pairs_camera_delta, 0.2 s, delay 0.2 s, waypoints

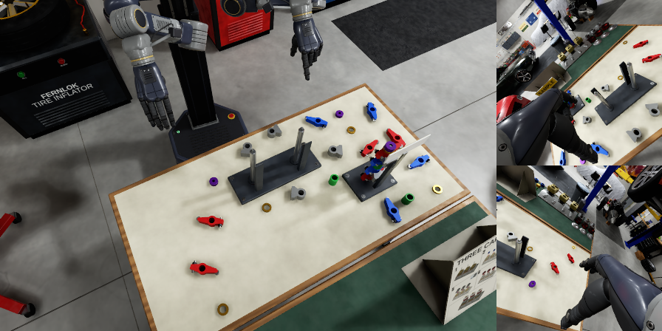R -236 -163 886, 2 49 87, 34 82 -47, 96, tips 15 -12 123, 21 106 124, 4 106 125, -13 107 122, -28 104 102. L 169 -329 1007, 2 49 87, -34 -82 47, 71, tips 15 12 123, 15 -105 124, 6 -43 76, -10 -40 69, -21 -38 62. Base. Camera 1094, -2 -49 -87

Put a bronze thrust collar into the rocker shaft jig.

R: position x=+0 y=+0 z=+0 rotation rx=+0.0 ry=+0.0 rz=-0.1 | L: position x=+5 y=+3 z=+6 rotation rx=+0.0 ry=+0.1 rz=+0.0 grip=-18 thumb thumb_x=+0 thumb_y=-14 thumb_z=+1 index index_x=+0 index_y=+12 index_z=+1 middle middle_x=+0 middle_y=+0 middle_z=-1 ring ring_x=+0 ring_y=-1 ring_z=-3 little little_x=+1 little_y=-1 little_z=-2
